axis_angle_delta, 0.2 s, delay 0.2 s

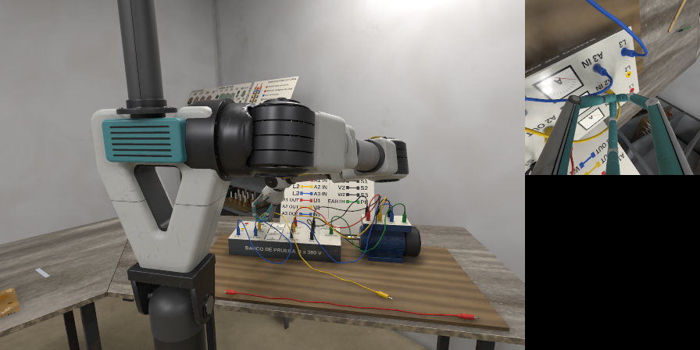R 666 19 1022, 37 44 -82, 66 50 56, 2, tips 0 3 197, 2 10 200, -6 5 201. Base. Camera -462 -307 1461, 94 26 -21, 26 -97 -3

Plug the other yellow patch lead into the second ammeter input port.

position: 0.2 0.0 0.4; rotation: -0.55 0.82 -0.17 1.2; gripper: 5.8; thumb: 0.0 2.4 -1.2; index: -3.7 -2.8 -2.3; middle: 4.0 -2.4 -2.4
base: 0.0 0.0 0.0
